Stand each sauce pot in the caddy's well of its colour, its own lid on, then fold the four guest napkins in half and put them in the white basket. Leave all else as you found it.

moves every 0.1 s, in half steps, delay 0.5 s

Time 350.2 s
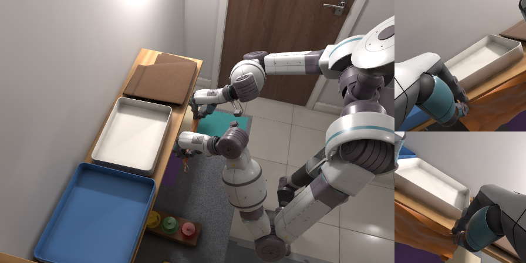C554 R510771470471596503407471521000t520544654i531558653m505557652e582785559 L498771423472596510593529478000t522461652i530444653m506445651e582817356

R440452498501500506500 L442452500501500506500
R433464505501500506500e481468494 L435464505
R428486512e490478501 L428484512
R428500516e496488502 L426500516
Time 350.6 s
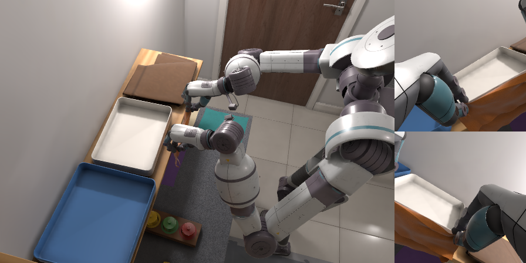C554 R501757468466594505408466521000t520544654i531558653m505557652e573776554 L490756421468594511592534479000t522461652i530444653m506445651e571809357

R432514517498500500500e498498500 L434512517
R442516516 L444516514
R461514510 L461514510500500500500
R479510506 L477510506
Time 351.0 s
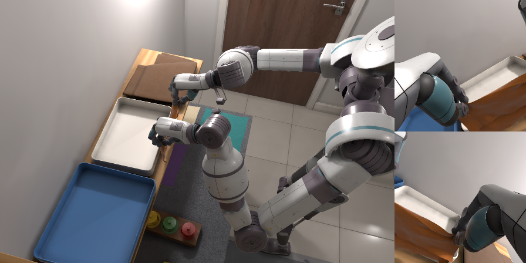C554 R488747468463593506410463521000t520544654i531558653m505557652e567769551 L476747421465593512591536479000t522461652i530444653m506445651e561801360

R492506503500500500500 L492506501
hold
hold
hold
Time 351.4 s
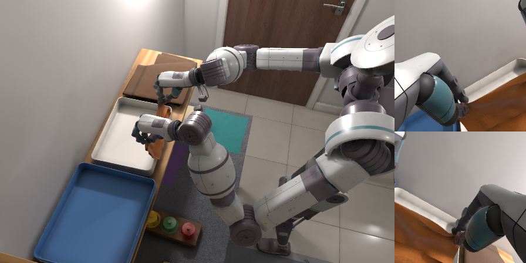C554 R475750471464593505409464521000t520544654i531558653m505557652e566767550 L463750424466593512591536479000t522461652i530444653m506445651e556798364

hold
hold
hold
R498500500
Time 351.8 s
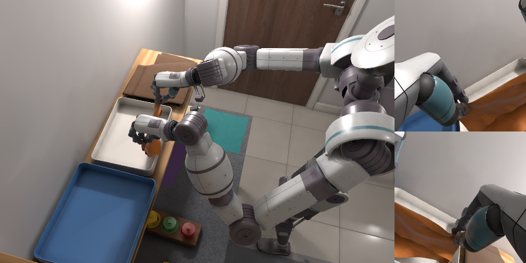C554 R473751471464593505409464521000t520544654i531558653m505557652e566767550 L461751424466593512591536479000t522461652i530444653m506445651e556798365

hold
hold
hold
hold
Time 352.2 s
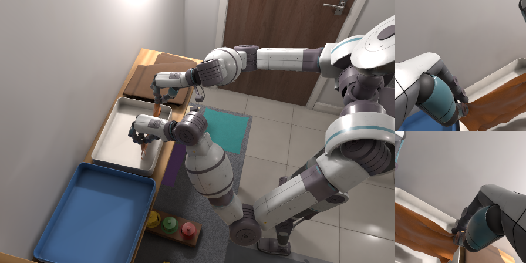C554 R473751472464593505409464521000t520544654i531558653m505557652e566767550 L461751424466593512591536479000t522461652i530444653m506445651e556798365

hold
hold
hold
hold
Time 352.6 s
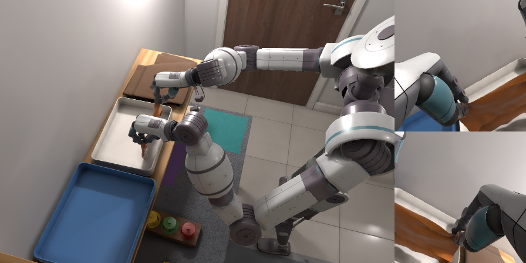C554 R472751471464593505409464521000t520544654i531558653m505557652e566767550 L461751424466593512591536479000t522461652i530444653m506445651e556798365

hold
hold
hold
hold
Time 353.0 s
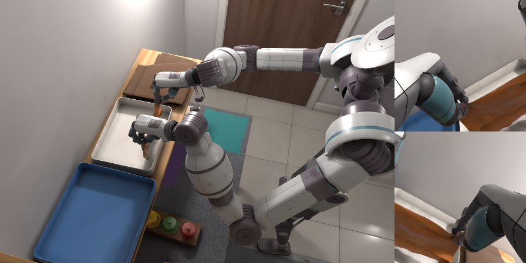C554 R472751471464593505409464521000t520544654i531558653m505557652e566767550 L461751424466593512591536479000t522461652i530444653m506445651e556798365

hold
hold
hold
hold
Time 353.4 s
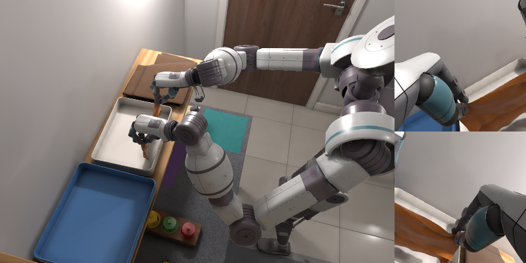C554 R472751471464593505409464521000t520544654i531558653m505557652e566767550 L461751424466593512591536479000t522461652i530444653m506445651e556798365

hold
hold
hold
hold
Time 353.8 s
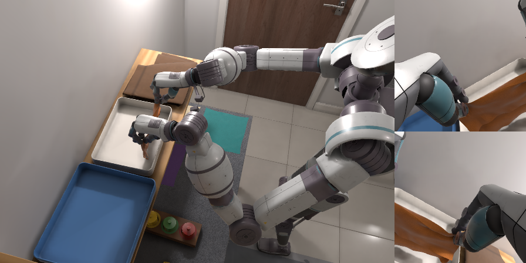C554 R472751471464593505409464521000t520544654i531558653m505557652e566767550 L461751424466593512591536479000t522461652i530444653m506445651e556798365

hold
hold
R498500500 L498500502
R494502501 L494502501
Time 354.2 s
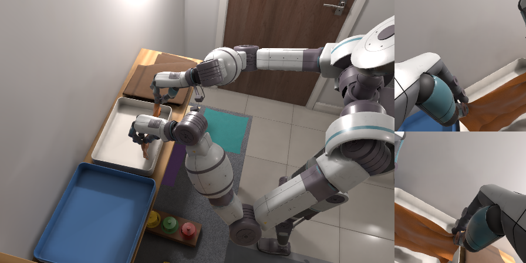C554 R472751471464593505409464521000t520544654i531558653m505557652e566767550 L461751424466593512591536479000t522461652i530444653m506445651e556798365

R490504503 L490506503498500500500
R485508504498500498500 L485508504
R481512504 L481510504500500498500
R479514504 L479514504
R479514504500500498500 L479516504500500498500
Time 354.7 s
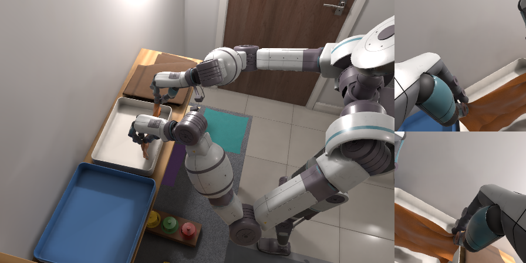C554 R472751471464593505409464521000t520544654i531558653m505557652e566767550 L461751424466593512591536479000t522461652i530444653m506445651e556798365

R481516504 L481516504498500498500
R485518504498500498500 L485516504498500498500
R492522503498500498500 L490522503
R500522502498500498500 L500522502500500498500
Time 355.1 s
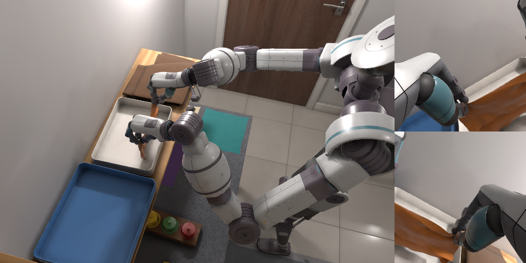C554 R469753472465594504409465521000t520544654i531558653m505557652e566767550 L457753425467594512591535479000t522461652i530444653m506445651e555798366

R508522499500500498500e506506505 L508522499500500496500
R512520497500500498500 L515520496
R515518496500500498500 L517518496498498498500
R517516496498500496500 L517514496498500498500
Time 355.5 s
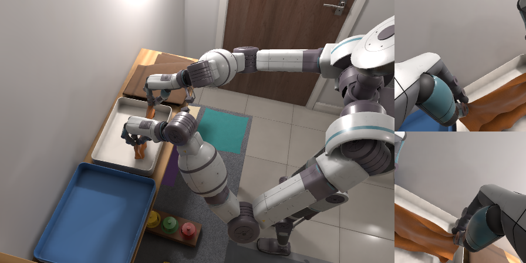C554 R466756473467594504408466521000t520544654i531558653m505557652e566768549 L454756426468594511592533478000t522461652i530444653m506445651e555797367

R515510496 L514512498
R510506497 L510508497500500498500
R508506497500500498500 L506504499
L502500498500500498500
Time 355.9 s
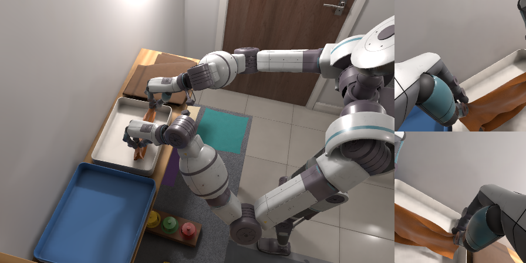C554 R467761473468595504408468522000t520544654i531558653m505557652e568770550 L456761426470595511592531478000t522461652i530444653m506445651e557800366

hold
hold
hold
hold
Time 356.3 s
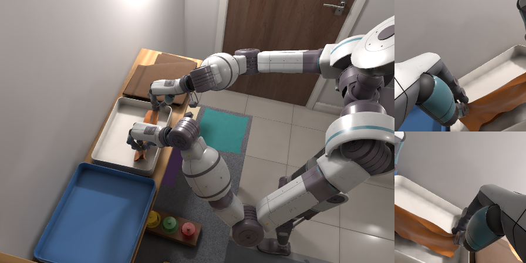C554 R470763472470595503407470522000t520544654i531558653m505557652e569772550 L459763425472595510593530478000t522461652i530444653m506445651e559802365

hold
hold
hold
hold
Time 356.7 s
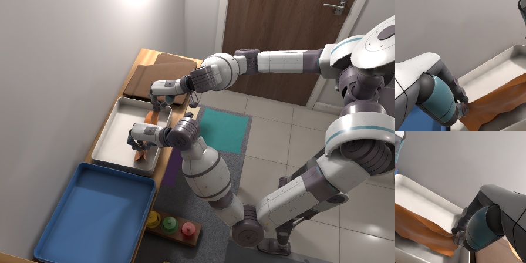C554 R470764472470595503407470522000t520544654i531558653m505557652e569772550 L459763425472596510593529478000t522461652i530444653m506445651e559801365

R498502502 L498502502
R494506501500500498500 L494506501498500498500
R488510503498500496500 L488510503498500496500
R481514504498500496500 L481514504498500496500
R473516507499500494500 L475518507499500494500
R471518507499500494500 L471518507499500494500
R469514509499500494500 L469514507499500494500
R469516509499500494500 L469516507499500494500
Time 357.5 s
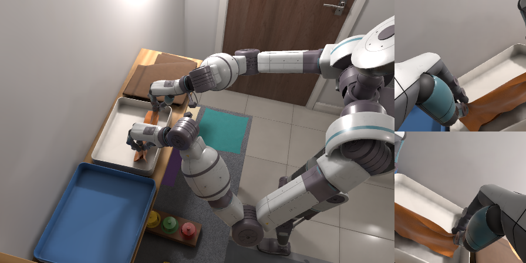C554 R469764472471596503407471522000t520544654i531558653m505557652e569772550 L458764425473596510593528478000t522461652i530444653m506445651e559801365

R469514507497500494500e493490493 L471516507499500494500
R471518507497500494500 L471518507499500494500
R473518507499500494500 L471518507499500494500
R473522507499500492500 L473522507497500492500
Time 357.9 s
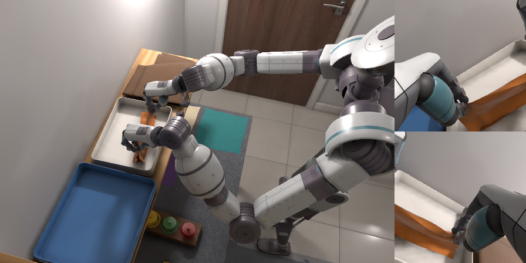C554 R464768473476597502405476522000t520544654i531558653m505557652e568772548 L453768426478597509595524478000t522461652i530444653m506445651e556800367

R473522505497500492500 L475522507497500492500
R475522505497500492500 L475522507499500492500i498516492
R477524506497500492500 L477526506499500490500
R479526506497500492500 L479526504497500490500
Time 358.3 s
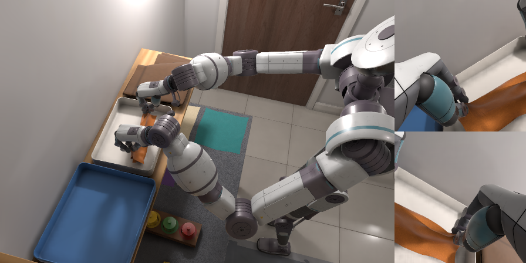C554 R458772475481598501404482522000t520544654i531558653m505557652e566770546 L446771428483598508596518478000t522461652i530444653m506445651e553797370

R481524504499500490500 L481522504497500492500
R485522504499500490500 L485522504497500492500
R490516501499500494500 L490516503499500492500
R494510501498500496500 L494510501
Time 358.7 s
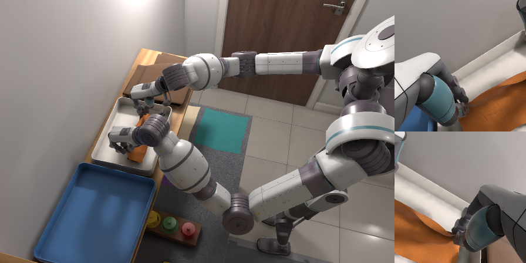C554 R453777476488599499403489522000t520544654i531558653m505557653e564770543 L441777429490599506597511477000t522461652i530444653m506445651e550794373

R498504500
L502502500498498500500
hold
L500500500500500500500
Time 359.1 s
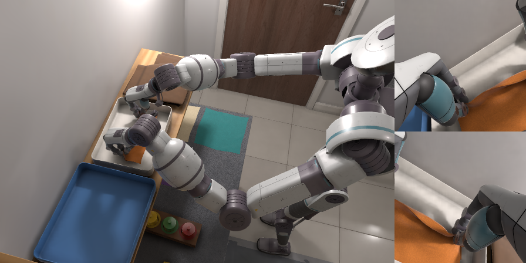C554 R449782477496600498403496522000t520544654i531558653m505557653e563769540 L438782430497600504597504477000t522460652i530444653m506444651e547791376

hold
hold
R502494500 L500494498500500502500
R504486500502500504500 L504486498502500504500
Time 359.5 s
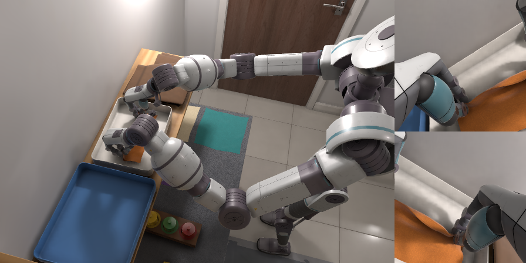C554 R449782477497600497403498522000t520544654i531558653m505557653e562769539 L438783430499600504597502478000t522460652i530444653m506444651e547791377

R508474499501500508500 L508472499501500508500
R512464497503500510500 L512462499503500510500
R517452496502500514500e502490518 L517452496505500513500
R521446494502500514500 L521448494504500515500
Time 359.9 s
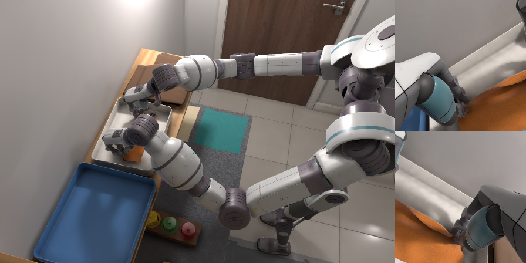C554 R449783477497600497403498522000t520544654i531558653m505557653e562769539 L437783430499600504597502477000t522460652i530444653m506444651e547791377

R525448495504500515500 L523448494502500514500
R525448493504500515500 L525448495502500514500
R529450491504500515500 L529452493504500515500
R531452491503500512500 L533454492504500515500
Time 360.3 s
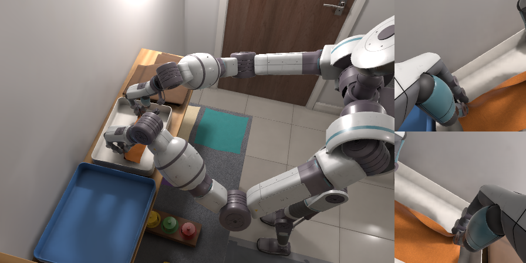C554 R450776477490600499403491522000t520544654i531558653m505557653e563768541 L439776430492600506597509478000t522461652i530444653m506444651e547791375

R535456492503500512500 L535454490503500512500
R539456492503500512500e504490517 L537454490503500510500
R541460490503500510500 L541462490503500510500
R543464491503500508500 L543466491501500508500
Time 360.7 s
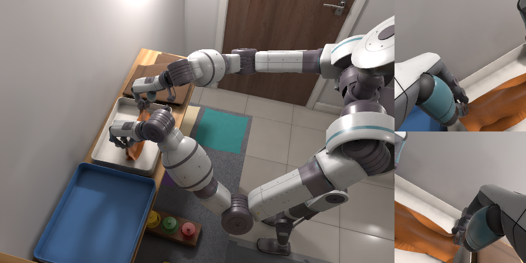C554 R455765475479598501405479522000t520544654i531558653m505557652e564767544 L444765428481598508595520478000t522461652i530444653m506445651e549792373

R547474489501500506500 L548472487501500506500
R550478487502500504500 L550476487501500506500
R548486487502502502500 L547486489
R543492489502502502500 L541492490500500502500
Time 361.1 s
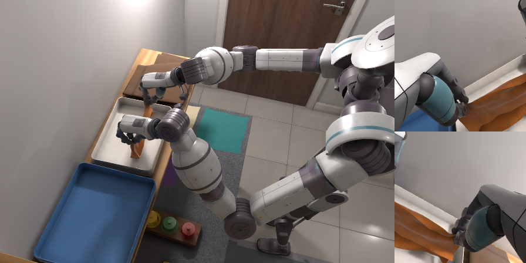C554 R463755474469595503407469521000t520544654i531558653m505557652e565766548 L451755427472595510593530479000t522461652i530444653m506445651e551794369

R531496493e503500506 L529496493
R517500496e501498506 L519500496
R506498499
hold
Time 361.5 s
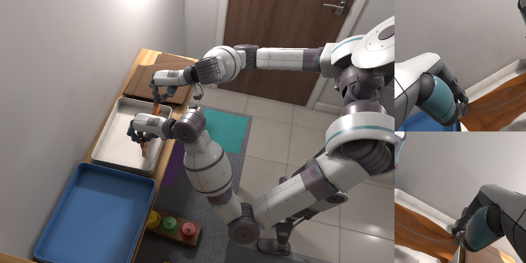C554 R473749471465593505409465521000t520544654i531558653m505557652e566766550 L461749424466593511591536479000t522461652i530444653m506445651e554796365

hold
hold
hold
L502500500
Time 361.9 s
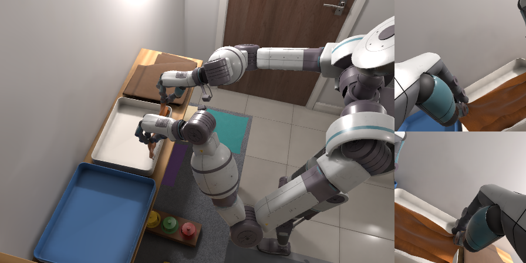C554 R479748470464593505409463521000t520544654i531558653m505557652e566766551 L467748423465593511591536479000t522461652i530444653m506445651e557798363

hold
hold
hold
hold
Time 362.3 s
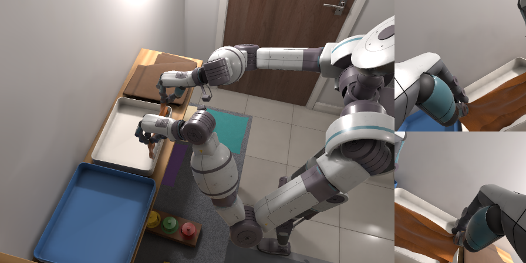C554 R479748470464593505409464521000t520544654i531558653m505557652e566766551 L467748423466593511591536479000t522461652i530444653m506445651e557798363

R498504500 L498504500
R496508502 L494508501
R490516503 L488514503
R481518504498500500500 L483518504500500498500
R473518505 L475518505
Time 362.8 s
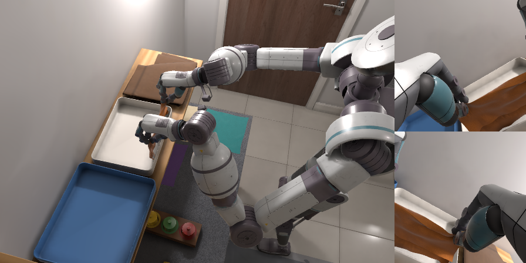C554 R479748470464593505409464521000t520544654i531558653m505557652e566766551 L467748423466593511591536479000t522461652i530444653m506445651e557798363

R467516508 L467516508
R465512510500500498500 L465512508
R465510508 L465510508500500500500
R465508508 L463508508500500498500
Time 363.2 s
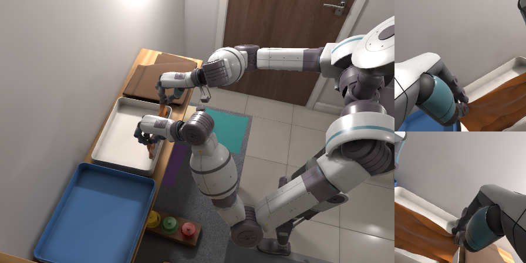C554 R477750470464593505409464521000t520544654i531558653m505557652e567767551 L466750423466593511591536479000t522461652i530444653m506445651e557799363

R465512508500500500500e496494500 L465512508
R465514508498500498500 L465514510500500498500
R465512510 L465512510
R465512508498500498500 L465512508498500498500
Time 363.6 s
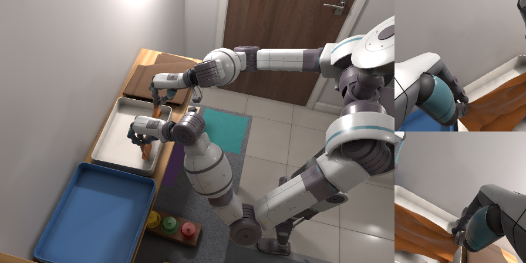C554 R470754472466594505409465522000t520544654i531558653m505557652e567768550 L459754425467594511591535479000t522461652i530444653m506445651e556798365

R465514508 L467516507498500498500
R469514507500500496500 L469514507498500498500
R475514505 L475514505500500498500
R483508504498500498500 L483508504500500498500
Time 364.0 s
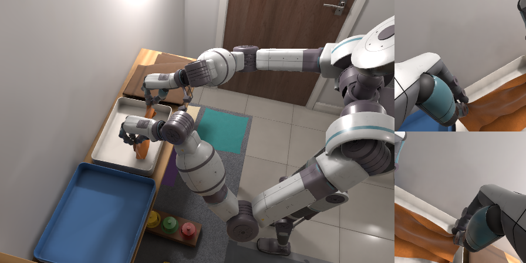C554 R463756474467594504408467522000t520544654i531558653m505557652e566767549 L451756427469594511592533479000t522461652i530444653m506445651e554797368

R490508503 L490508503
hold
hold
hold
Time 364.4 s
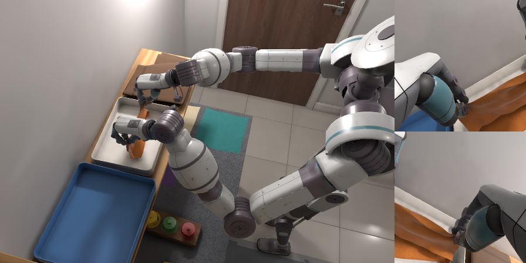C554 R456759475470595504407470522000t520544654i531558653m505557652e564766547 L444759428471595510593530479000t522461652i530444653m506445651e551794370

hold
hold
hold
R500500500500498500500 L502500500
